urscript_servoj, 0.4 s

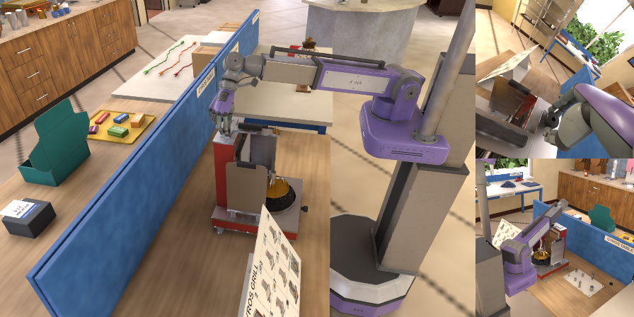R joints -19 100 172 32 -81 -61, 661 327 418, 0 0 -100, 17 99 0, 26, tips 14 25 122, 24 66 123, 6 67 123, -8 31 78, -18 32 70. Torso joints 707. Base. Camera 401 1303 1021, 18 -79 -59, -98 -21 -1
servoj([-0.3377, 1.7450, 0.172, 0.5635, -1.4211, -1.0601])
rq_move(183)
set_thumb([0.014, 0.025, 0.122])
set_index([0.024, 0.066, 0.123])
set_middle([0.006, 0.067, 0.123])
set_ring([-0.008, 0.031, 0.078])
set_little([-0.018, 0.032, 0.070])
set_torso([0.707])
set_base([0.000, 0.000, 0.0000])

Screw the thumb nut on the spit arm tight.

servoj([-0.4242, 1.7593, 0.116, 0.1865, -1.1344, -0.3135])
rq_move(232)
set_thumb([0.017, 0.041, 0.118])
set_index([0.023, 0.061, 0.122])
set_middle([0.006, 0.058, 0.121])
set_ring([-0.008, 0.030, 0.074])
set_little([-0.016, 0.031, 0.066])
set_base([0.000, 0.000, -0.0001])
